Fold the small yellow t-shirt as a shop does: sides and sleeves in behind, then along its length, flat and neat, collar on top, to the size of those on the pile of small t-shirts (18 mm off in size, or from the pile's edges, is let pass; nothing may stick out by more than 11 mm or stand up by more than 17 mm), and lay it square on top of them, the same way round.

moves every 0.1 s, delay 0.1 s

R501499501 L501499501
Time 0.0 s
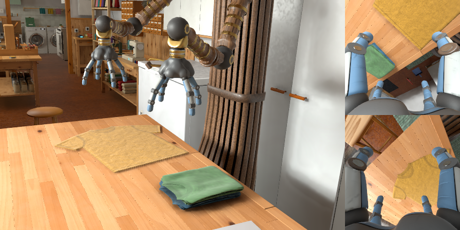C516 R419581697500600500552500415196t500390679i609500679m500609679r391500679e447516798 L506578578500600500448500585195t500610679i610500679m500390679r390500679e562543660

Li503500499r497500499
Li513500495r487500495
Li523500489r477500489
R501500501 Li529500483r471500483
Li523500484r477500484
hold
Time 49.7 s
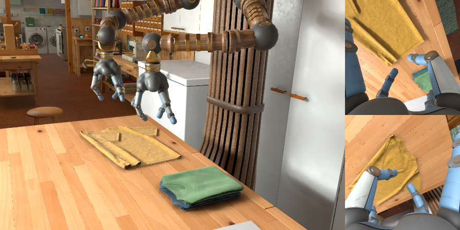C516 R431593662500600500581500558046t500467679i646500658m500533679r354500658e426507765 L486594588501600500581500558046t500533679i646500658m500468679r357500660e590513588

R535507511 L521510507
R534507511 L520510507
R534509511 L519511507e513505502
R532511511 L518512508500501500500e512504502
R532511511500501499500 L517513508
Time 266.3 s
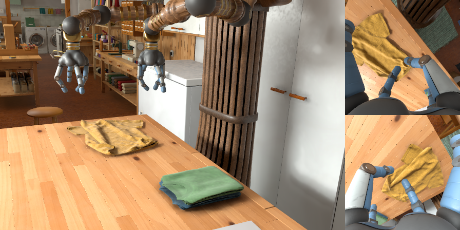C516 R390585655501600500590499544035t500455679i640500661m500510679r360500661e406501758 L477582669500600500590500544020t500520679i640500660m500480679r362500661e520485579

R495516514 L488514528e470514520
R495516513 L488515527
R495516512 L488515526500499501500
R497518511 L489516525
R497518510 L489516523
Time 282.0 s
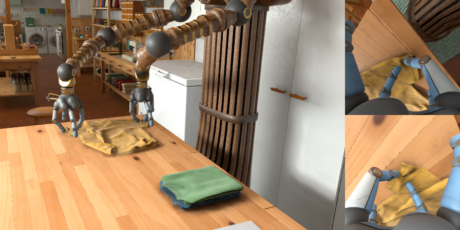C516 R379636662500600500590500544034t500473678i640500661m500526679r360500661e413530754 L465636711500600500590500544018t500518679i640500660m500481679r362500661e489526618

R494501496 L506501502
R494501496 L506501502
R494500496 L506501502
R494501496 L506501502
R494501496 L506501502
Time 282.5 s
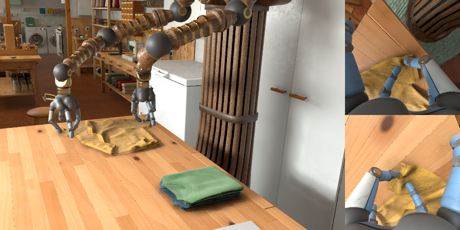C516 R375636660500600500590500544034t500473678i640500661m500526678r360500661e414530750 L468636712500600500590500544018t500518678i640500660m500481679r362500661e489527618

R494501496 L506501502
R495501497 L506501502
R496501497 L505502502
R496501498 L504502501
R498501499 L504501501
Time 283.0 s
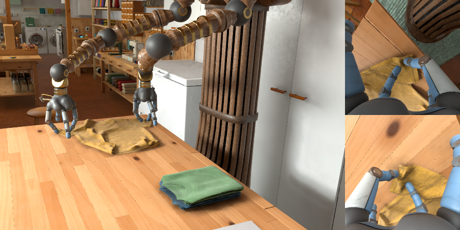C516 R372636658500600500590500544034t500473678i640500661m500526678r360500661e415530747 L470636713500600500590500544018t500518678i640500660m500481679r362500661e489528618

R499501499
hold
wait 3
R501500500
R501499500 L501499500
R501497500 L501497500
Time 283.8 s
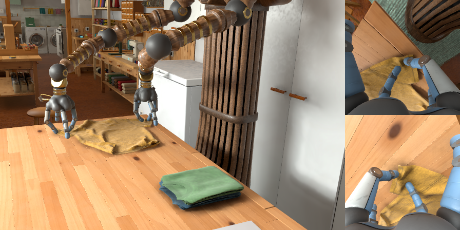C516 R372636658500600500590500544035t500473678i640500661m500527679r360500661e415530747 L470635713500600500590500544018t500519679i640500660m500481679r362500661e489528618

R501494500 L501495499
R501491500 L501492499
R502489501 L501490500
R502488501 L502489500
R501490501 L502490499
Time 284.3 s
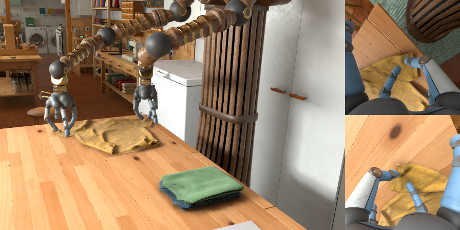C516 R371631658500600500590500544035t500473678i640500661m500527679r360500661e414528749 L470631713500600500590500544019t500520679i640500660m500481679r362500661e489526617

R502494500
hold
hold
R502498500 L501498499
R502496501 L502497499
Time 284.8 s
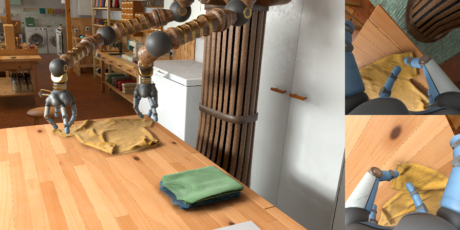C516 R372630658500600500590500544035t500473678i640500661m500527679r360500661e414527749 L470630712500600500590500544019t500520679i640500660m500481679r362500661e489525617

R502494501 L502495497
R502492501 L502493496
R502490501 L502490494
R503487502 L502488492
R504485503 L502485490
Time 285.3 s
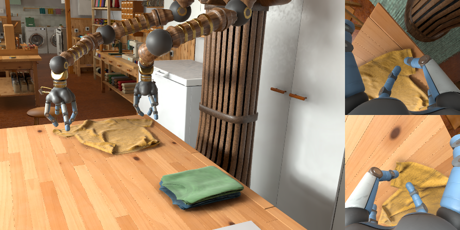C516 R372625659500600500590500544035t500473678i640500661m500527679r360500661e412525752 L470624709500600500590500544019t500520679i640500660m500481679r362500661e491523613

R505483503 L502484487e505486486
R506482504 L502483483
R506480505 L502482481
R508479506500504499500e496490507 L502482477
R510479508500509499500e495488508 L503483473
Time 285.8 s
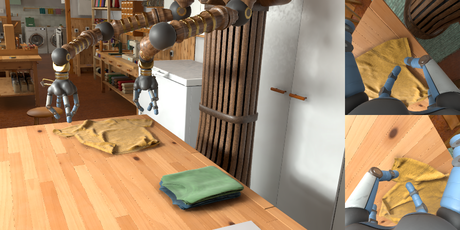C516 R375614662500600500592500540035t500473678i640500661m500527679r360500661e410520758 L471615699500600500590500544019t500520679i640500660m500481679r362500661e495515604

R512480510501511500500e496492510 L502483467
R514479510500511500500e496493512 L502483464
R515479512500511499500e497495515 L502483460
R516480513500510499500e497494514 L502484459
R518481513501510499500 L501486457
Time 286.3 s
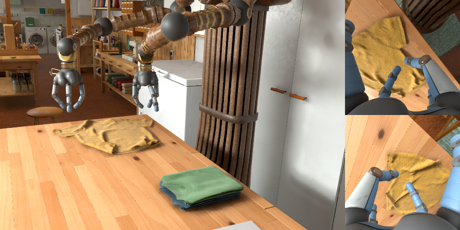C516 R382605667500600499598501522035t500473678i640500661m500527679r360500661e407516768 L471607680500600500590500544019t500520679i640500660m500481679r362500661e509504588

R519482514501511500500 L500487456e532479473
R520484514500511500500 L499488456e531481477
R520485515500511499500 L497489457e530482479
R521487515500510499500 L496492460e527486483
R522489514501511499500 L494493462e524488486
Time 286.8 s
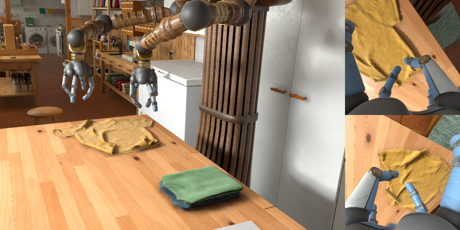C516 R393595676499600499600501499035t500473678i640500661m500527679r360500661e406513779 L470600654500600500590500544019t500520679i640500660m500481679r362500661e526494576

R522491514501513499500 L492495465e519492490
R524494513500515499500 L491499468e515496492
R525494512500517499500 L490502470e512498494
R527494510501518499500 L489503470e510500495
R530495509501518500500 L488505470e508501496
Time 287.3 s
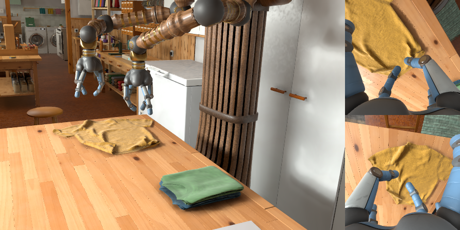C516 R405592682500600500596500471035t500473678i640500661m500527679r360500661e407513786 L464600638500600500590500544019t500520679i640500660m500481679r362500661e535491571

R533496508500517500500 L487507471e505505498
R534496508500517499500 L486509471e504506498
R534496508500518499500 L485511472e500506500
R534496507500517499500 L484512474
R534497506501516499500 L484512476
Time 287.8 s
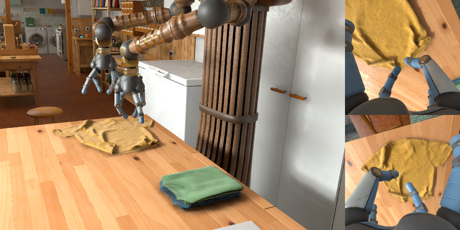C516 R423590686499600499581500441035t500473678i640500661m500527679r360500661e408517789 L456606622500600500590499544019t500520679i640500660m500481679r362500661e537494571

R533499505501514499500 L486513479
R530498504500513500500 L487512482
R525499504500511500500 L489511485e494508503
R522499504500509499500 L490509488e494506503
R518499504501507499500 L491508492e492507504
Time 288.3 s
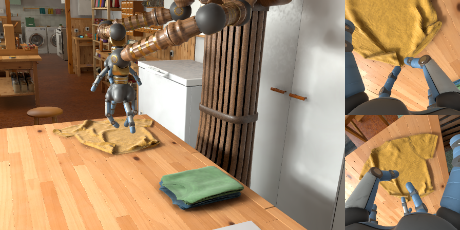C516 R439589688500600500564500423035t500473678i640500661m500527679r360500661e409522788 L448613612500600500590499544019t500520679i640500660m500481679r362500661e535499572

R514500503501505499500 L493506494
R510500501500503499500 L496504496
R506500501500502500500 L498502497
hold
R502500501
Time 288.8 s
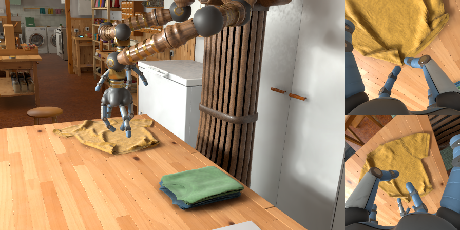C516 R442589689500600500560500420035t500473678i640500661m500527679r360500661e409523787 L446615610500600500590500544019t500520679i640500660m500481679r362500661e533500573

R501499501
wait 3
R501500501
hold
hold
R500500501 Lt500508499m500494500
hold
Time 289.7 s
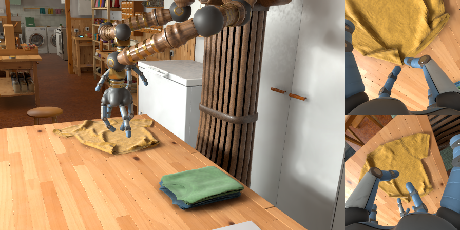C516 R442589689500600500560500420035t500473678i640500661m500527679r360500661e409523787 L446615610500600500590500544022t500521679i640500660m500480679r362500661e534500572

Lt500508499m500494500
Lt500512501m500494500
Lt500510501m500494500
Lm500494500
Lm500493500
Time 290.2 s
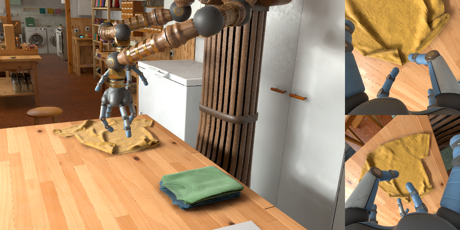C516 R442589689500600500560500420035t500473678i640500661m500527679r360500661e409523787 L446615610500600500590500544048t500537679i640500660m500470678r362500661e534500572

Lm500492501
hold
hold
Lm500499500
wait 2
L501500501500499500500
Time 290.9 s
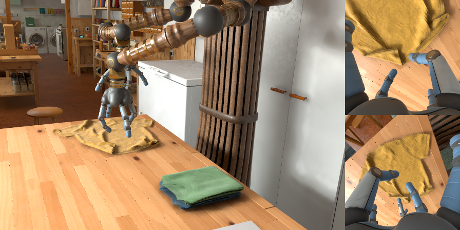C516 R442589689500600500560500420035t500473678i640500661m500527679r360500661e409523787 L446615610500600500590500544054t500537679i640500660m500463679r362500661e534500572

L500500501500498500500
L500500501500497500500
L500499501500495500500
L500500502500493501500
L500500502500491501500
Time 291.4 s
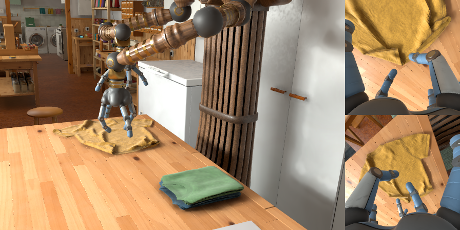C516 R442589689500600500560500420035t500473678i640500661m500527679r360500661e409523787 L446615610500600500586500551054t500537679i640500660m500463679r362500661e534501573

L500501502500489500500
L500501502500488500500e494503503
L499502502500486500500
L499502502500484500500
L499502503500484500500
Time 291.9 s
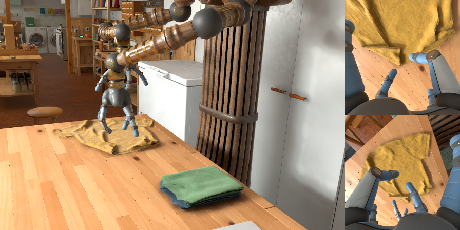C516 R442590689500600500560500420035t500473678i640500661m500527679r360500661e409523787 L445616611500600500568500573054t500537679i640500660m500463679r362500661e533503573

L499502503500484500500e495505503
L499503502500484500500
L499503502500484500500
L499503503500484501500
L499503502499484501500e497505502
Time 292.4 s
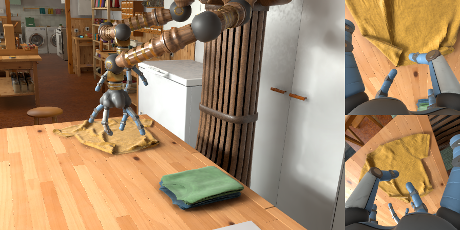C516 R442590689500600500560500420035t500473678i640500661m500527679r360500661e409523787 L444618612500600500545500589054t500537679i640500660m500463679r362500661e532506574

L500504502500484500500
L499504503500484500500
L499504503500484500500
L499504502500485500500e496506503
L499504502500484500500e495503503
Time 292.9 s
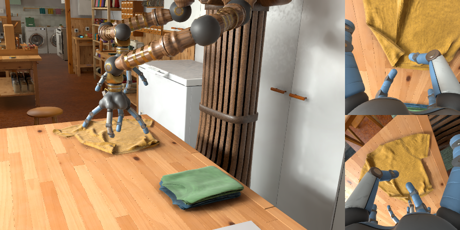C516 R442589689500600500560500420035t500473678i640500661m500527679r360500661e409523787 L443620613500600500516500599054t500537679i640500660m500463679r362500661e531509574

L500504502500484500500
L500505502500484500500
L500505502499484500500
L499504502499484500500
L499504502500485501500
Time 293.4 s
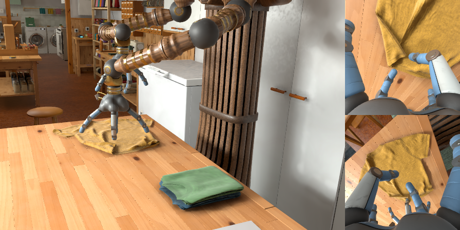C516 R442589689500600500560500420035t500473678i640500661m500527679r360500661e409523787 L442623614501600500485501599054t500537679i640500660m500463679r362500661e531512576

L499505502500485501500e497507503
L499506503500485500500e495506504
L498506503500485500500e496508504
L499507503500485500500e497510504
L499507502500485500500e497509504
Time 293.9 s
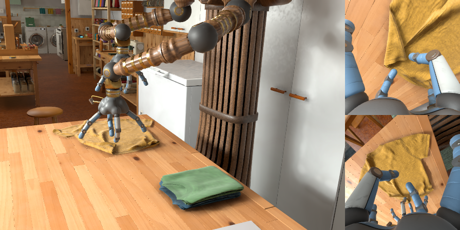C516 R442589689500600500560500420035t500473678i640500661m500527679r360500661e409523787 L441627615500600500454500589054t500537679i640500660m500463679r362500661e530516577

L499507502500486501500e497509504
L500507502500488501500
L501507501500490500500
L501507501500494500500
L501507501
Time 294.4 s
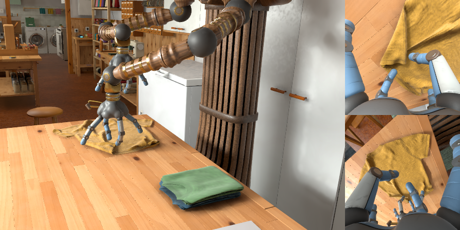C516 R442589689500600500560500420035t500473678i640500661m500527679r360500661e409523787 L441631615500600500439500579054t500537679i640500660m500463679r362500661e530520578

L501506501
L501505500
L501505500
L501504500
L501503501
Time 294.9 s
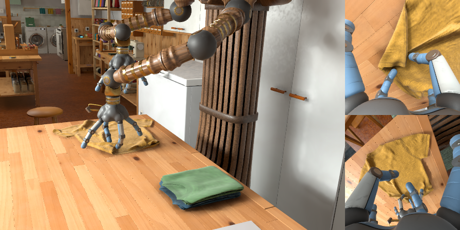C516 R442589689500600500560500420035t500473678i640500661m500527679r360500661e409523787 L441634615500600500439500579054t500537679i640500660m500463679r362500661e530522579

hold
L501501501
hold
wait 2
L500499500
L499498499
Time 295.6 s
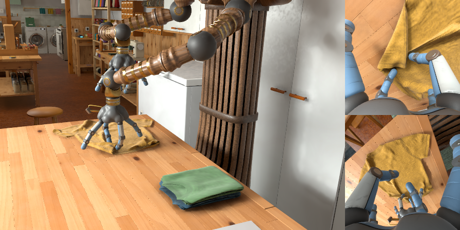C516 R442589689500600500560500420035t500473678i640500661m500527679r360500661e409523787 L441635615500600500439500579054t500537679i640500660m500463679r362500661e530522579

L499498499
hold
hold
hold
Lt500491502m500506501
Lt500489500m500509499
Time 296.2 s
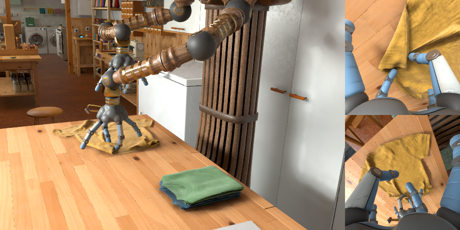C516 R442589689500600500560500420035t500473678i640500661m500527679r360500661e409523787 L440634615500600500439500579052t500536680i640500660m500464679r362500661e530522579

Lt500489500m500509498
Lt500487497m500511496
Lt500487497m500510496
Lt500486496m500510497
Lt500486495m500509497
